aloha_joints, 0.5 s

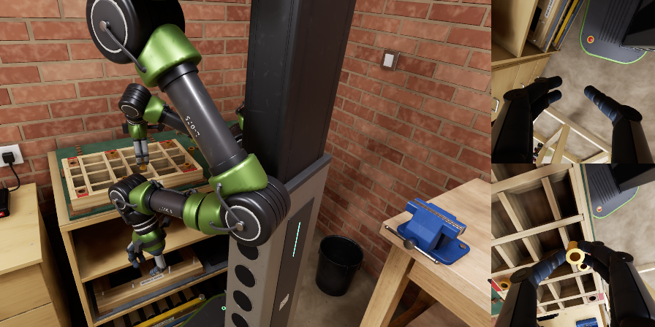R joints -46 6 112 -38 -105 -119, 407 29 979, -5 0 -100, -87 50 4, 15, tips 0 -16 144, 12 15 146, -12 18 147. L joints 8 -48 128 0 -108 0, 133 229 835, 20 3 -98, -97 -15 -21, 32, tips 0 25 145, 12 -24 146, -12 -24 146. Torso joints 703. Base. Camera -417 563 1513, 51 -70 -49, -78 -62 7
[0.148, -0.837, 2.230, 0.001, -1.883, 0.001, 0.26, 0.000, 0.025, 0.145, 0.012, -0.024, 0.146, -0.012, -0.024, 0.146, -0.800, 0.107, 1.959, -0.664, -1.834, -2.084, 0.12, 0.000, -0.016, 0.144, 0.012, 0.015, 0.146, -0.012, 0.018, 0.147, 0.703, 0.000, 0.000, 0.000]

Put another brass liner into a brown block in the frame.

[0.150, -0.837, 2.230, 0.000, -1.883, -0.001, 0.26, 0.000, 0.025, 0.145, 0.012, -0.024, 0.146, -0.012, -0.024, 0.146, -0.917, 0.487, 1.408, -0.635, -1.771, -1.881, 0.00, 0.000, 0.013, 0.128, 0.012, -0.009, 0.134, -0.012, -0.009, 0.134, 0.703, 0.000, 0.000, 0.000]
